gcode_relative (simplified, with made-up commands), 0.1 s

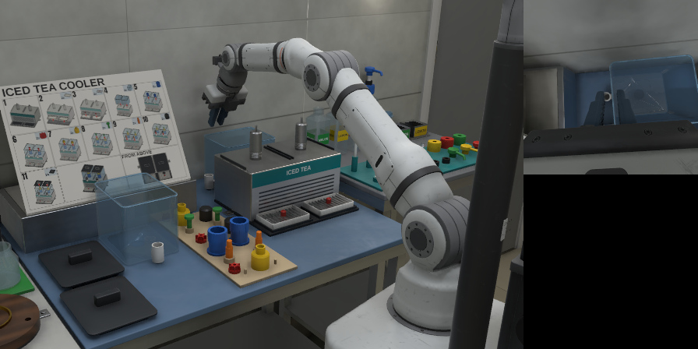R 860 -187 207, 49 -10 -87, -19 -98 0, 18. Camera -405 960 691, 64 -68 -35, -72 -69 2

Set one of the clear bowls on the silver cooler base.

G91 G1 X1.7 Y-0.5 Z-12.0
